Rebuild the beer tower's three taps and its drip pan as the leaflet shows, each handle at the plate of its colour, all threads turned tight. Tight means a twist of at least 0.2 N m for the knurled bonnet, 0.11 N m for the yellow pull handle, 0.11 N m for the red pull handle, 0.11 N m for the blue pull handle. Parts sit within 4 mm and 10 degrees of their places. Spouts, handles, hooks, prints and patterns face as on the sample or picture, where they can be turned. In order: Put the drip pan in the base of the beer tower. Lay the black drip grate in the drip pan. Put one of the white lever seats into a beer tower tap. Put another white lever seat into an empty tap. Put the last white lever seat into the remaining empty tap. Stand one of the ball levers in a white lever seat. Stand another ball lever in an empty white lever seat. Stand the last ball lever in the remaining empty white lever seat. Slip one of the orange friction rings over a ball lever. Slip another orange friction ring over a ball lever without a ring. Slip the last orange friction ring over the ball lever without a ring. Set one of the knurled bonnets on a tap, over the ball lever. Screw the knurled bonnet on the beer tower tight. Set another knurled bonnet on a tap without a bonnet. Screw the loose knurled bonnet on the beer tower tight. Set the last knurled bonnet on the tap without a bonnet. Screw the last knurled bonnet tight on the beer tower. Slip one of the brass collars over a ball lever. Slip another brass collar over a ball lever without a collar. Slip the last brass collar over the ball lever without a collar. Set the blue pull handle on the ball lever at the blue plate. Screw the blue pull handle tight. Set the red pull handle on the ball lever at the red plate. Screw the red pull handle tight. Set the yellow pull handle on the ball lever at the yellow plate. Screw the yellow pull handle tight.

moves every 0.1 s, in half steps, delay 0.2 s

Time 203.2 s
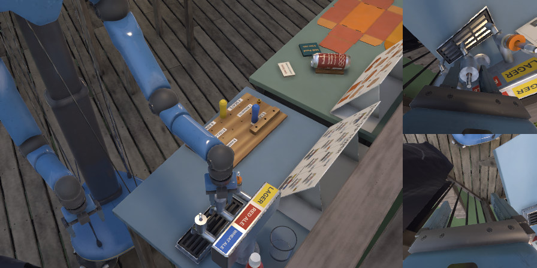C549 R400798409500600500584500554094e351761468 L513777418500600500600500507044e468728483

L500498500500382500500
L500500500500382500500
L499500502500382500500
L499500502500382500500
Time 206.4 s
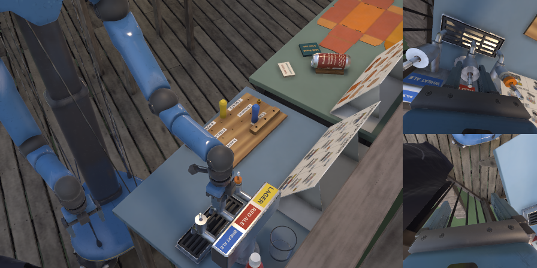C549 R400798409500600500584500554094e351761468 L513777417501600500562500579038e468727483

L500498504499618502500
L500498504499618502500
L500498504501618503500
L500498504501618503500
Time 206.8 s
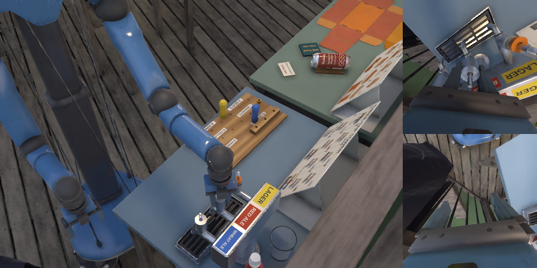C549 R400798409500600500584500554094e351761468 L512777417501600500600499501038e468728483

L500498504501618503500
L501498503501618503500
L503498503502618501500
L503498503502620501500
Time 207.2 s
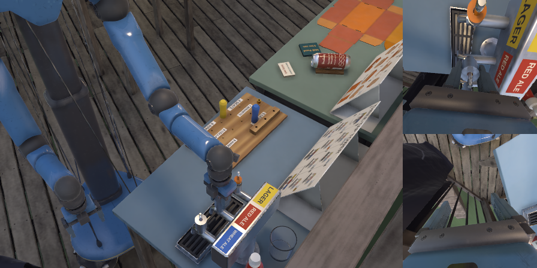C549 R400798409500600500584500554094e351761468 L512778417501600500571499430038e468728484

L503498503502618501500
L503498503502618501500
L503498503502618501500
L503498503502592501500
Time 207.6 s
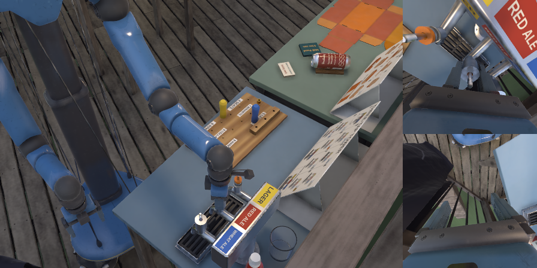C549 R400798409500600500584500554094e351761468 L512778417500600499478499402038e468728484

L503498503500544500500
hold
hold
L502498501500500500510
